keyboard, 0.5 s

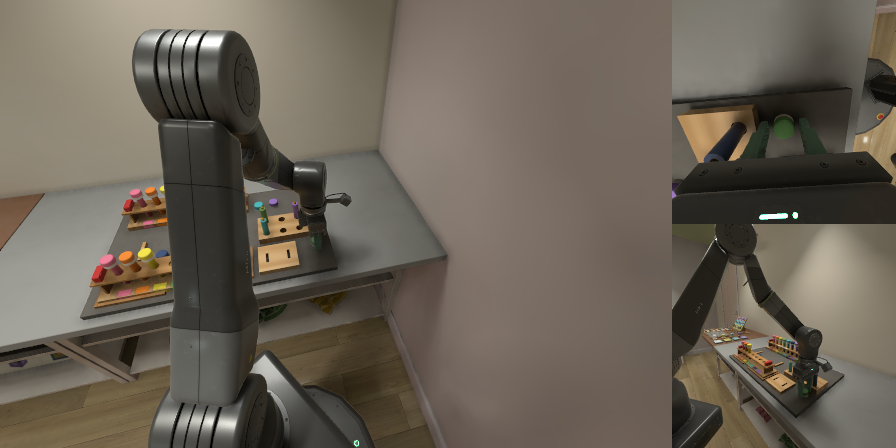R -59 618 540, 0 100 -1, 23 -1 -97, 42. Base. Camera 654, 0 71 70, 100 0 0

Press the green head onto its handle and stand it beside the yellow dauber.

> f2 x24
